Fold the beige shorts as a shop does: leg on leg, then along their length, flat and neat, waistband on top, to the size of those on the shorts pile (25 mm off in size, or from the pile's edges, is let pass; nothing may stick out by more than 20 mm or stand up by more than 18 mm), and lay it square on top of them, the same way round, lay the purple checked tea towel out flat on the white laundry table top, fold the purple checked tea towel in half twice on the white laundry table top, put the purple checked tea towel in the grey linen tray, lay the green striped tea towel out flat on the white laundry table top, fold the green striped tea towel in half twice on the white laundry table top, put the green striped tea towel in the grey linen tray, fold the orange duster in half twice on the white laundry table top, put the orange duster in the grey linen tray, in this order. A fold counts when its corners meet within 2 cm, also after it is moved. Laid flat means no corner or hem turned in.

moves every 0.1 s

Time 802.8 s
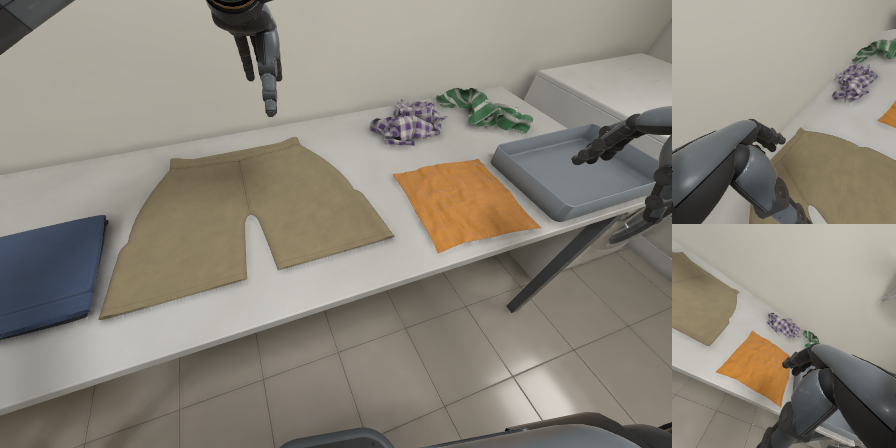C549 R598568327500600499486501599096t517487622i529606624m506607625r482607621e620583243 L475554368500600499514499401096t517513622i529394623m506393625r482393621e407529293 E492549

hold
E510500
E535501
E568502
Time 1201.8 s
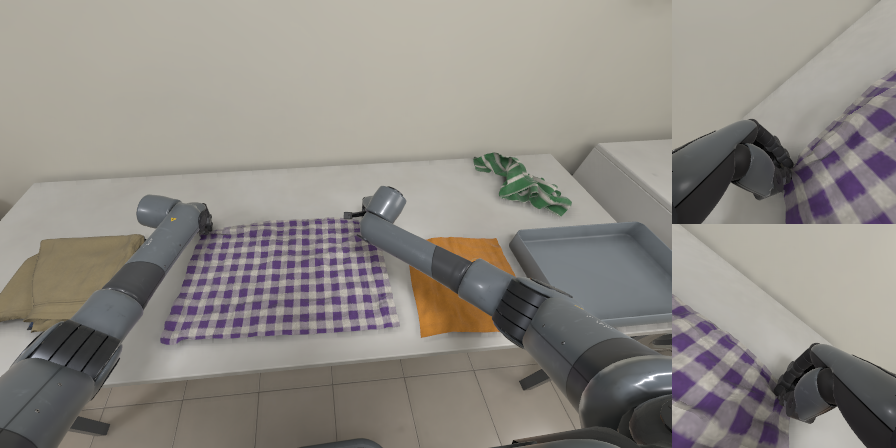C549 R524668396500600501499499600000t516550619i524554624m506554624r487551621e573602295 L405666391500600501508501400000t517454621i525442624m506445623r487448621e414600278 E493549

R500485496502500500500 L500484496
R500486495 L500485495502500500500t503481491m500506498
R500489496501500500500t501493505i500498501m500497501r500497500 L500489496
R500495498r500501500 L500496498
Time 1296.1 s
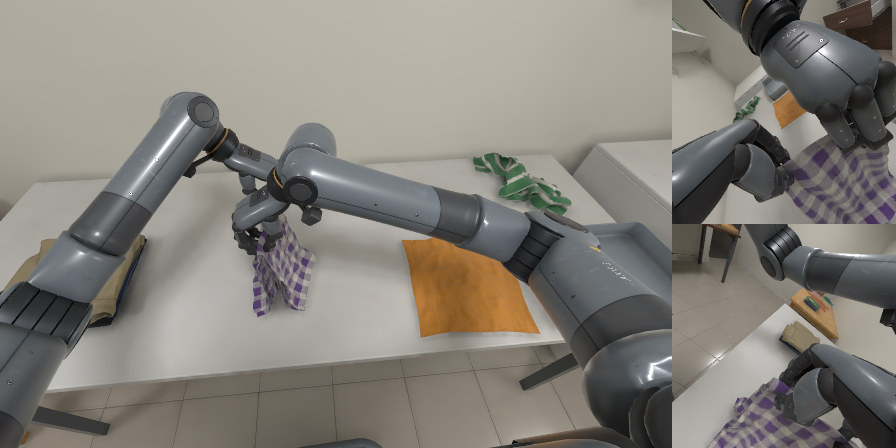C549 R465612335501600500400501492001t517542621i525560624m506559624r487556622e572582310 L464610365500600500400500492000t517459622i524442624m506442624r487448621e409587287 E493549

R495477499 L495478499
R494479499 L494479499
R493482499 L493482499
R493486500 L494486500
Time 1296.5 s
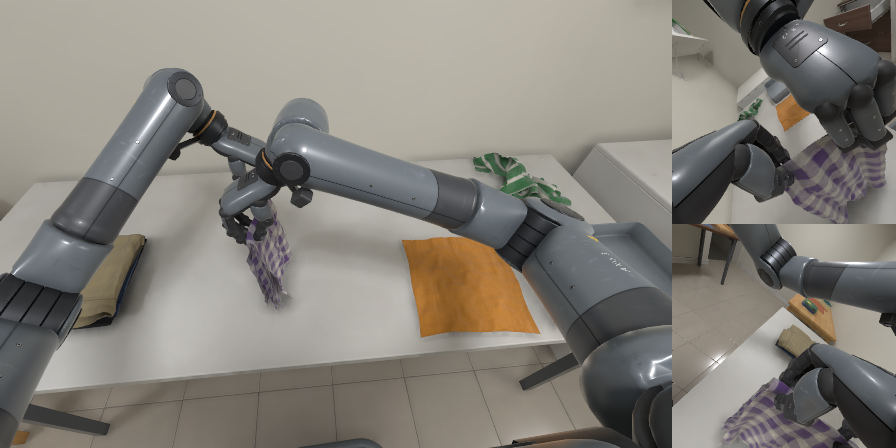C549 R463603335501600500400501492001t517542621i525560624m506559624r487556622e569578313 L462602364500600500400500492000t517459622i524442624m506442624r487448621e407584288 E493549

R495489500 L495489500
R497494499 L497493500
R499497499
hold
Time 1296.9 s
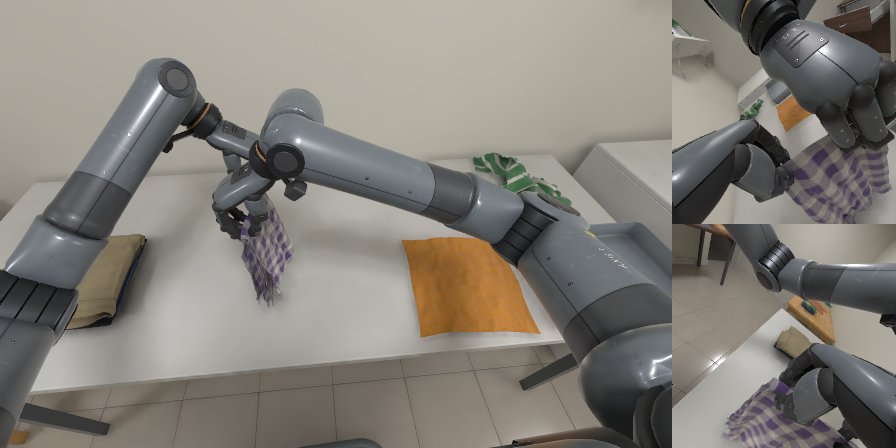C549 R461600334501600500400501492001t517542621i525560624m506559624r487556622e567576314 L460599364500600500400500492000t517459622i524442624m506442624r487448621e407583288 E493549

hold
hold
hold
hold
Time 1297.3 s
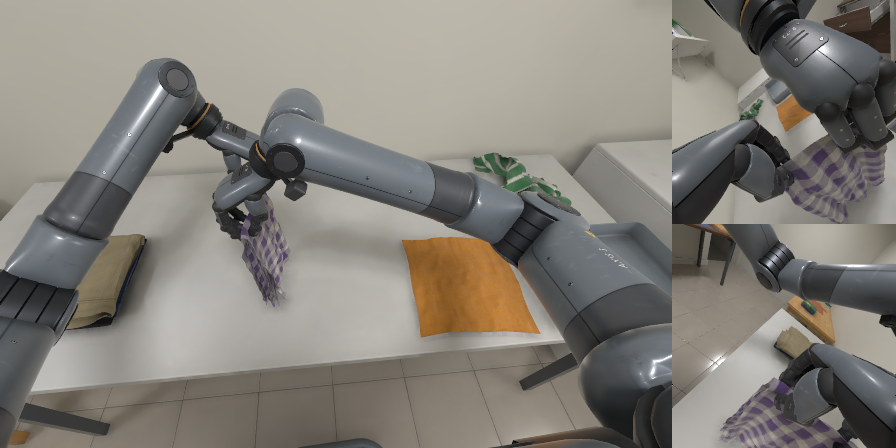C549 R461600334501600500400501492001t517542621i525560624m506559624r487556622e567576314 L461600364500600500400500492000t517459622i524442624m506442624r487448621e407583288 E493549

hold
hold
hold
hold
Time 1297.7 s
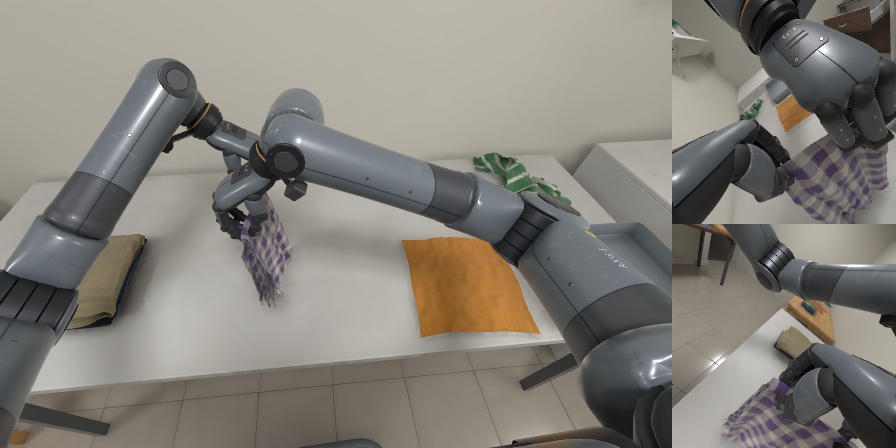C549 R461600334501600500400501492001t517542621i525560624m506559624r487556622e567576314 L461600364500600500400500492000t517459622i524442624m506442624r487448621e407583288 E493549

hold
hold
hold
hold
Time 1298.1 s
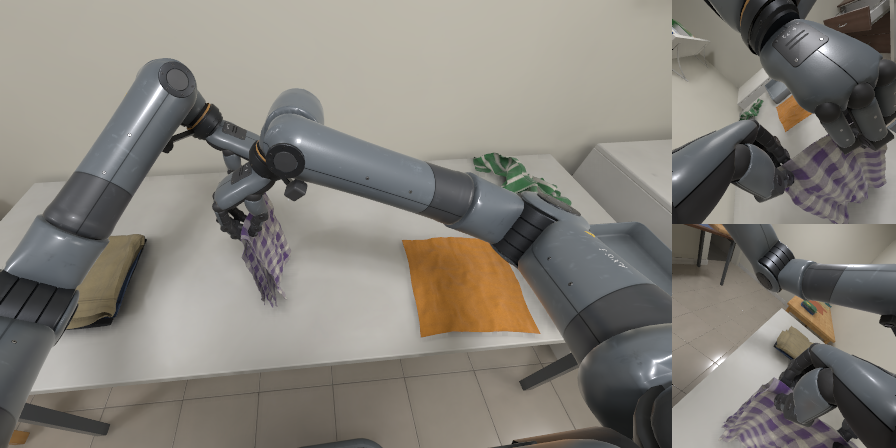C549 R461600334501600500400501492001t517542621i525560624m506559624r487556622e567576314 L461600364500600500400500492000t517459622i524442624m506442624r487448621e407583288 E493549

hold
hold
hold
hold
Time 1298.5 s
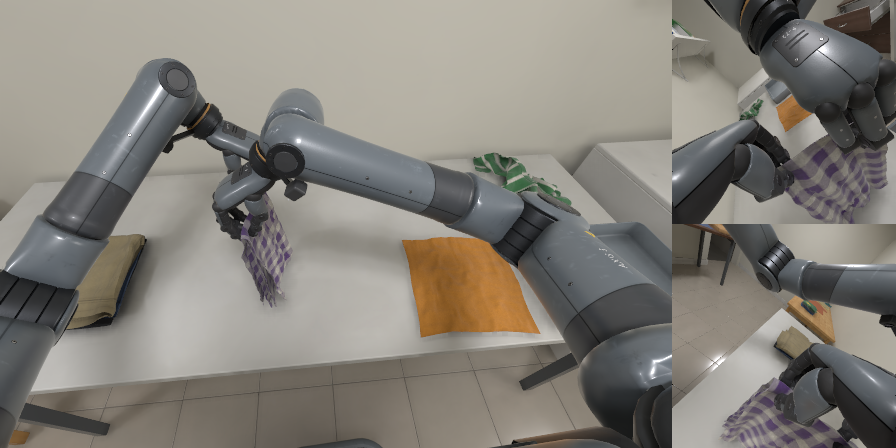C549 R461600334501600500400501492001t517542621i525560624m506559624r487556622e567576314 L461600364500600500400500492000t517459622i524442624m506442624r487448621e407583288 E493549

hold
hold
hold
hold
